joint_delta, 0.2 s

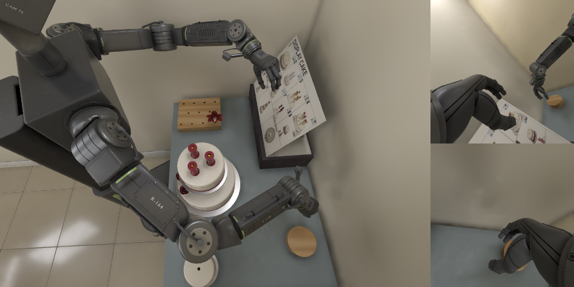R joints 24 62 -31 76 44 -59 70, 522 -531 167, 7 24 -97, 54 -83 -16, 44, tips 12 11 104, 20 68 105, 5 68 105, -8 34 55, -18 33 50. L joints 70 2 -61 60 107 -46 -48, 577 -192 418, 2 -58 -81, -12 81 -58, 44, tips 13 -11 105, 20 -68 106, 5 -67 105, -8 -34 55, -18 -33 50. Torso joints 826. Base. Camera 221 -546 953, 17 43 -89, 87 -49 -7

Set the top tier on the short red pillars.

R511474493474459494534501t500500500i500500500m500500500r500500499l500500500 L500501500502500500501501t500500500i500500500m500500500r500500500l500500500 B500500500
